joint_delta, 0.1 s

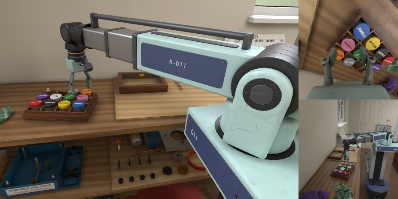R joints 53 89 98 99 0 -89 6, 449 -521 106, 0 0 -100, 86 52 0, 62. Torso joints 675. Base. Camera 369 285 487, -23 -84 -49, -97 24 4

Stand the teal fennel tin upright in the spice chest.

R500500500500500500500500 B496500500
